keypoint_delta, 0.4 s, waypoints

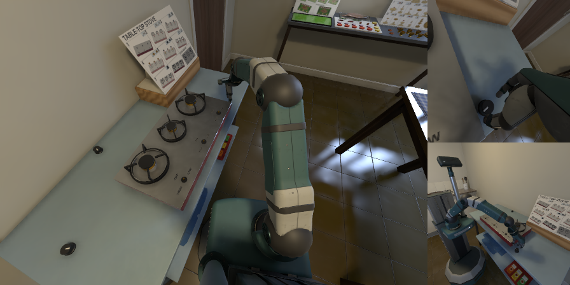R 87 596 686, 2 98 -21, -12 21 97, 26, tips 15 18 124, 15 76 125, 6 44 74. Base. Camera 658, 0 84 54, 100 0 0

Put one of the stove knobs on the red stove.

R502540502501501500501500500t500500500i500500500m500500500 B500500500
